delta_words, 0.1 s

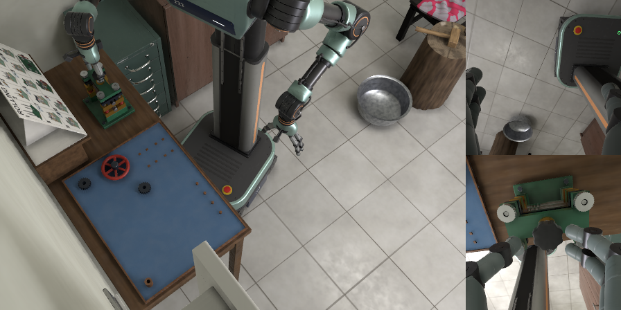R -432 1418 1049, 0 100 0, -53 1 85, 48, tips 0 -33 146, 12 32 147, -12 32 147. L 212 1611 897, 0 100 0, -85 0 53, 126, tips 0 75 145, 12 -74 147, -12 -74 147. Base. Camera 2446, 2 89 46, 100 -2 0

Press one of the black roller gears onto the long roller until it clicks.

R left 1 up 26 near 22 tipnear 3 cw 1 open 4t500498500i500502500m500502500 L right 0 tipaway 0 B500500500
